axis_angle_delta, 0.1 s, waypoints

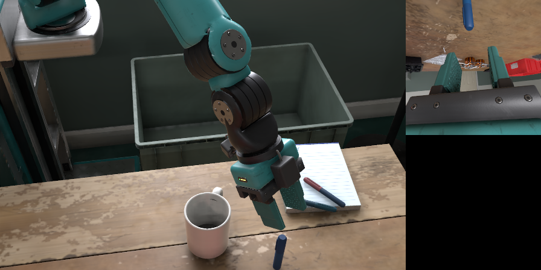R 591 -608 157, 30 -43 -85, 81 58 0, 41. Camera 413 -1018 743, 9 71 -70, 99 -14 -1

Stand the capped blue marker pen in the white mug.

position: 0.0 -0.1 0.0; rotation: 0.79 0.59 0.14 0.2; gripper: 4.3
